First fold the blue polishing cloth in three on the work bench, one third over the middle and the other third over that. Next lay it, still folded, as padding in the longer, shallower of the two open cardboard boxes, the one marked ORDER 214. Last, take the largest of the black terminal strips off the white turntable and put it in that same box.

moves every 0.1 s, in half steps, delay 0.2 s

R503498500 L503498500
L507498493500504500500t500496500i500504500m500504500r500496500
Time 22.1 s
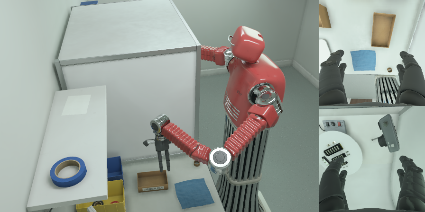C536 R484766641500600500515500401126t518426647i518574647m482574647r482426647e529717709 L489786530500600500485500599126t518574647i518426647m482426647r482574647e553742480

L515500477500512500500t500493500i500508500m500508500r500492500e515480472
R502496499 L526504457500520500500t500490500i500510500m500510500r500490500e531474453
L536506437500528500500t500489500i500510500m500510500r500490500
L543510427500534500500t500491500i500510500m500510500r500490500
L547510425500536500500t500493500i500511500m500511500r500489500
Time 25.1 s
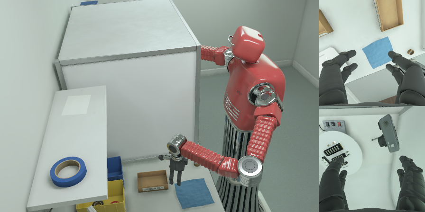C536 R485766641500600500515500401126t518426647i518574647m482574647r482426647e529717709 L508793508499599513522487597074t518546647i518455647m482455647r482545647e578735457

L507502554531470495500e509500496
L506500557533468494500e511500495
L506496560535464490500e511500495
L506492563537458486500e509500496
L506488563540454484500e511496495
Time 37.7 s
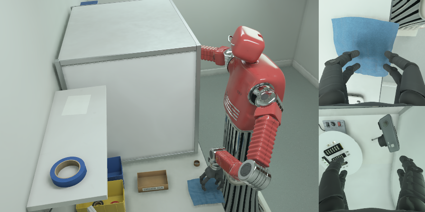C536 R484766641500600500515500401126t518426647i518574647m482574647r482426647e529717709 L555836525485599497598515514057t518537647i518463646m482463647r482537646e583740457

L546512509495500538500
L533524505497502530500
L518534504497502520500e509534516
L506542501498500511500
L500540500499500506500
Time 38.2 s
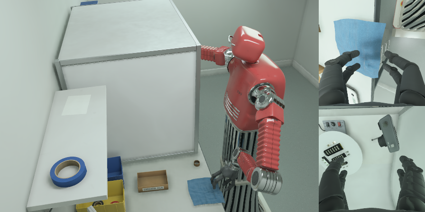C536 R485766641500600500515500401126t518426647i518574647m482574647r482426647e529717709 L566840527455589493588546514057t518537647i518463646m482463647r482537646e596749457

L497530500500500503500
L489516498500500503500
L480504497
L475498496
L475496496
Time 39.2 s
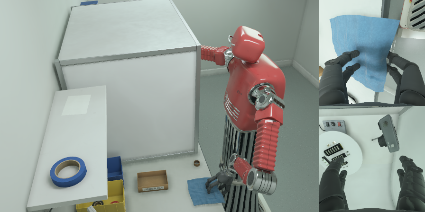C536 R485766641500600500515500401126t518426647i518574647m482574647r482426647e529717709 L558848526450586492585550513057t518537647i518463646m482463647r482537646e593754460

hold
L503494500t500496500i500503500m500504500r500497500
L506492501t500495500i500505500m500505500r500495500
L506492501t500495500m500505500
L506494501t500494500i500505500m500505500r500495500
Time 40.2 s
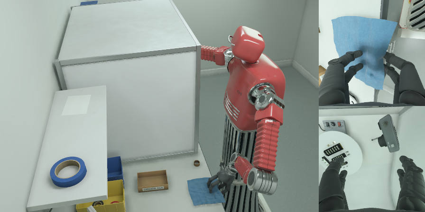C536 R485766641500600500515500401126t518426647i518574647m482574647r482426647e529717709 L560846526451587492586550513040t518528647i518471646m482471647r482529647e594753460

L508492501i500504500m500505500r500495500
L508492501i500504500m500505500r500495500
L506492501i500504500m500505500r500495500
L506492501i500504500m500505500r500495500
L506492501i500504500m500505500r500495500
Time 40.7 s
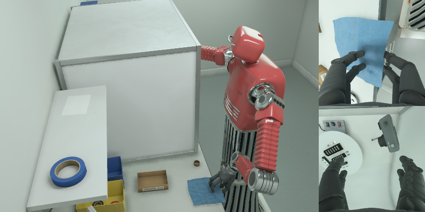C536 R485766641500600500515500401126t518426647i518574647m482574647r482426647e529717709 L561844526451587492586550513037t518530647i518477646m482478647r482522647e595753459

L507494500i500504500m500505500r500495500
L507494500i500504500m500505500r500495500
L506494501i500504500m500505500r500495500
L506492501i500504500m500505500r500495500
Li500504500m500506500r500495500
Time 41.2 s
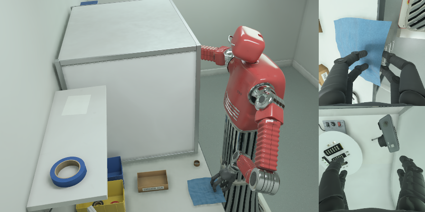C536 R485766641500600500515500401126t518426647i518574647m482574647r482426647e529717709 L562843526450587492585550513031t518530647i518482646m482485647r482515647e595752459

L503494500499500498500i500504500m500506500r500495500
L500488500500500493500i500504501m500506500r500495500
L496480501502500486500i500504501m500506500r500495500
L489470498505500472500i500505500m500506500r500495500
L482464496507500458500i500506499m500507499r500494499e463450487
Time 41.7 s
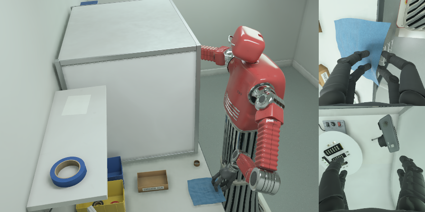C536 R485766641500600500515500401126t518426647i518574647m482574647r482426647e529717709 L563841526454588492587547513026t518530647i518487647m482492647r482509647e595751458

L474468494507500455500i500506500r500492499e453446489
L466472497507500455500i500505500m500505498r500496498
L463478497507500455500i500505500r500496498
L461480494508500453500i500506500e454478511
L460486492507500451500t500494498i500507496m500513494r500486494e454494518
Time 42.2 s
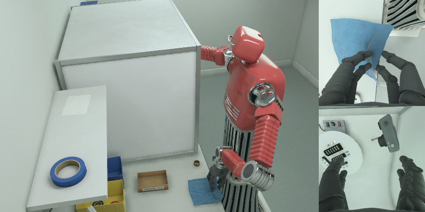C536 R485766641500600500515500401126t518426647i518574647m482574647r482426647e529717709 L556834525493600498599508515018t518530647i518495647m482493649r482509648e584738456

L459496495507500448500t500488497i500513492m500520490r500479490e445504530
L460504496509498447500t500485495i500516489m500525486r500473486
L463508497508498450500t500489497r500473487
L473514497507500455500t500492498i500509495m500526486r500472487
L484524499506500464500
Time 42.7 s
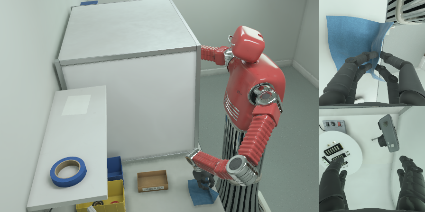C536 R484766641500600500515500401126t518426647i518574647m482574647r482426647e529716709 L547833524535594505593465515000t518520644i518506641m482494648r482509648e572738462

L497530500505500472500i500510495m500527486r500472486
L503530500503500480500t500492498
L503524500502500486500t500491497i500511494r500472485
hold
Lr500471485
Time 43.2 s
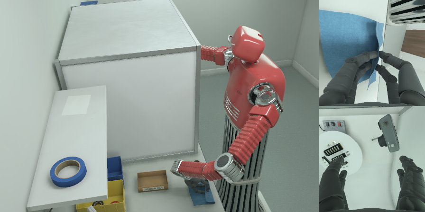C536 R484766641500600500515500401126t518426647i518574647m482574647r482426647e529716709 L545840524560580509579440512000t518520645i518506642m482493649r482509649e562746474

hold
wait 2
Li500511494
hold
L500496500500500503500t500492497i500508495m500524487r500474486
L497494500499500506500t500497499i500493501m500508494r500490493
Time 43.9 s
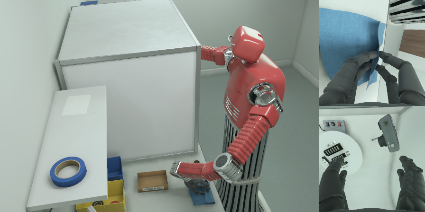C536 R484766641500600500515500401126t518426647i518574647m482574647r482426647e529716709 L545841524561579509578438512000t518520645i518506642m482493649r482509649e561747475

L496492498498500511500t500504501i500474504m500488498r500511497
L496490498498500514500t500508502i500467505m500479498r500519498
L494484499497500520500t500509502i500470504m500476499r500522499
L490478500495500531500i500484501m500485500r500515500
L489472498494500539500m500494500r500506500e524464461
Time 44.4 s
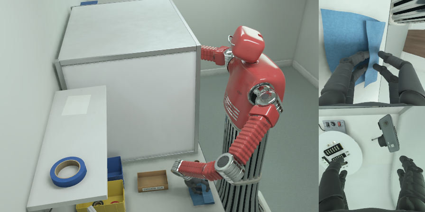C536 R484766641500600500515500401126t518426647i518574647m482574647r482426647e529716709 L544840523555583508582444513019t518523646i518488645m482486646r482514646e563746473

L490468497494500543500
L493464497493500545500
L496464501493500545500r500499500
L498468501495500538500
L500476500497500527500
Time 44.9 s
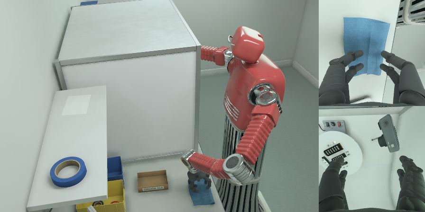C536 R484766641500600500515500401126t518426647i518574647m482574647r482426647e529717709 L540832522518598502597482515040t518528647i518472647m482471646r482529646e572736461

L500484500497500517500
L500492500499500508500
hold
hold
L506520501500502500500t500501500i500499500m500499500r500501500
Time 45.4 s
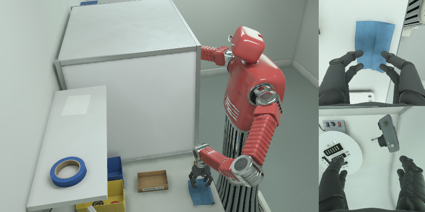C536 R485766641500600500515500401126t518426647i518574647m482574647r482426647e529717709 L539828523500600500599500515040t518528647i518472647m482471646r482528646e577735458

L512544503500506500500t500505500i500495500m500496500r500505500
L515556504500508500500t500506500i500494500m500494500r500506500
L512556503500508500500e492524516
L508546501r500503500e491518514
L503530500500502500500
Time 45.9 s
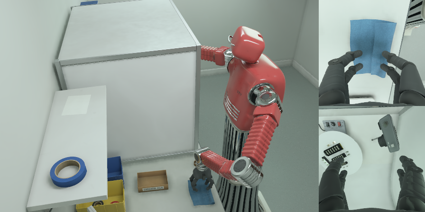C536 R485766641500600500515500401126t518426647i518574647m482574647r482426647e529717709 L540836523500600500599500512047t518532647i518469647m482469646r482531646e576739460

L503514500i500499500
L502502499500502500500
L502502499500516500500
L500502500500534500500
L499502498500554500500r500501501
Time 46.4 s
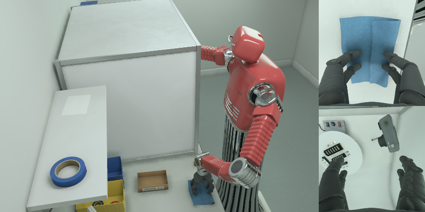C536 R485766641500600500515500401126t518426647i518574647m482574647r482426647e529717709 L541843523500600500600500509052t518534647i518466646m482466646r482534646e575741462

L499502498500568500500
L500502497500574500500e481484504
L499502498501580502500
L499502498501580502500
L499502498500580500500
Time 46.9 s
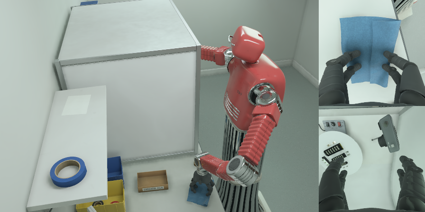C536 R485766641500600500515500401126t518426647i518574647m482574647r482426647e529717709 L541843523501600500592499460052t518534647i518466646m482466646r482535646e572739463

L499502498500580500500t500501499e477482509
L497502500501580502500
L499502498501580502500
L499502498500580500500e492494503
L499502498500578500500t500499501
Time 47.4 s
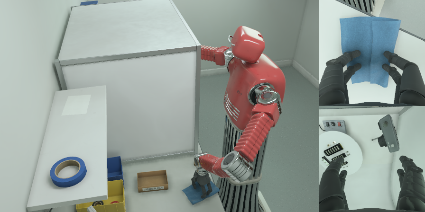C536 R485766641500600500515500401126t518426647i518574647m482574647r482426647e529717709 L540843523500600500533500406053t518535646i518466646m482466646r482535646e566733464

L502502499502580499500e503506500
L503502500502580499500r500500501
L508502501502578499500e502502499
L508502501502580499500e502500499
L510502503502580499500r500499501e506506498
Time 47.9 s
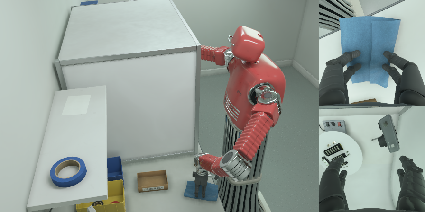C536 R485766641500600500515500401126t518426647i518574647m482574647r482426647e529717709 L540843523500600500469500405052t518534647i518466646m482466646r482535647e565732465

L510502503500580500500e503502498
L511502502500580500500e504506499
L511502502500576497500e503506500
L510502500500570497500e497500502
L508502501500558497500r500498500e498502501
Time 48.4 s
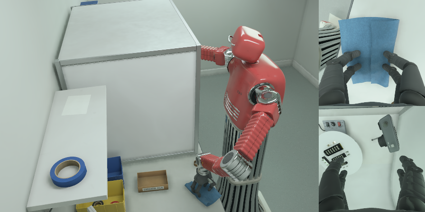C536 R485766641500600500515500401126t518426647i518574647m482574647r482426647e529717709 L542843523499600500410499456052t518534647i518466646m482466646r482535647e567733464

L508502501500540497500e506508498
L506502501500520497500
L504502499
L503502500499502498500
hold
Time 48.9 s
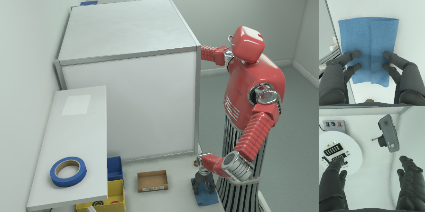C536 R485766641500600500515500401126t518426647i518574647m482574647r482426647e529717709 L543843524499600500400500492052t518534647i518466646m482466646r482535647e567733463

hold
L516502501500498500500t500502499i500499500m500498500r500500501
L524502502t500504499i500497500m500497500r500502500
L530502503500496497500
L530502503t500502501i500496501r500502500
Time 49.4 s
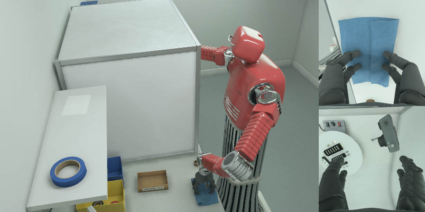C536 R485766641500600500515500401126t518426647i518574647m482574647r482426647e529717709 L544843524499600500400499492052t518535647i518466646m482466646r482535647e568734463

L530500503499496498500t500500501i500496501m500498501
L527498503499496498500m500499500
L517482500498494501500t500499500
L510466500499494506500i500497500
L514462502499496516500i500500499
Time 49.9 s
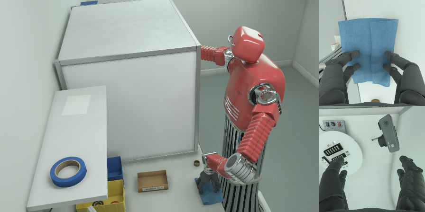C536 R485766641500600500515500401126t518426647i518574647m482574647r482426647e529717709 L550843525500600500401500489058t518537647i518463647m482463647r482537647e570735462

L530468503496496525500i500501500
L546482506495498533500i500502500e559532482
L556494509494500539500e569552487
L556504509493500542500
L550512508493500542500
